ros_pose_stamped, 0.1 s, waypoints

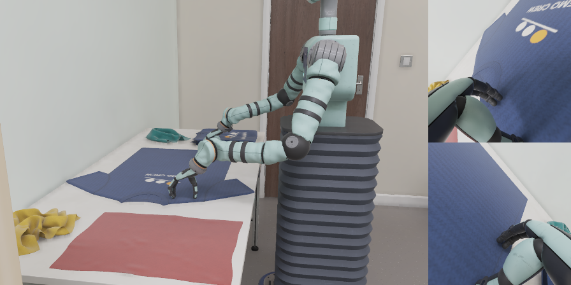R 486 -324 818, 0 0 -100, 100 -1 0, 62, tips 13 2 105, 18 77 105, 3 77 105. L 491 285 818, 0 0 -100, -100 1 0, 62, tips 13 -2 104, 18 -77 105, 3 -77 105. Base. Camera 186 1578 1359, 15 -96 -25, -99 -15 0
right_pose: {position: {x: 0.4865, y: -0.3244, z: 0.8178}, orientation: {x: -0.710, y: -0.705, z: -0.001, w: 0.001}}
right_gripper: {position: 0.0622}
right_thumb: {thumb_x: 0.0128, thumb_y: 0.0019, thumb_z: 0.1046}
right_index: {index_x: 0.0178, index_y: 0.0767, index_z: 0.1054}
right_middle: {middle_x: 0.0034, middle_y: 0.0766, middle_z: 0.1051}
left_pose: {position: {x: 0.4907, y: 0.2853, z: 0.8177}, orientation: {x: -0.704, y: 0.710, z: 0.001, w: 0.001}}
left_gripper: {position: 0.0622}
left_thumb: {thumb_x: 0.0128, thumb_y: -0.0021, thumb_z: 0.1041}
left_index: {index_x: 0.0178, index_y: -0.0769, index_z: 0.1054}
left_middle: {middle_x: 0.0032, middle_y: -0.0769, middle_z: 0.1053}
base: {forward: 0.0000, left: 0.0000, turn_left: 0.000}

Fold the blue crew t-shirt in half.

right_pose: {position: {x: 0.4867, y: -0.3238, z: 0.8162}, orientation: {x: -0.707, y: -0.707, z: 0.000, w: 0.000}}
right_gripper: {position: 0.0613}
right_thumb: {thumb_x: 0.0128, thumb_y: 0.0020, thumb_z: 0.1041}
right_index: {index_x: 0.0177, index_y: 0.0762, index_z: 0.1050}
right_middle: {middle_x: 0.0035, middle_y: 0.0775, middle_z: 0.1053}
left_pose: {position: {x: 0.4910, y: 0.2861, z: 0.8167}, orientation: {x: -0.707, y: 0.707, z: 0.001, w: 0.000}}
left_gripper: {position: 0.0614}
left_thumb: {thumb_x: 0.0129, thumb_y: -0.0020, thumb_z: 0.1041}
left_index: {index_x: 0.0177, index_y: -0.0762, index_z: 0.1050}
left_middle: {middle_x: 0.0033, middle_y: -0.0771, middle_z: 0.1053}
base: {forward: 0.0007, left: 0.0004, turn_left: 0.000}
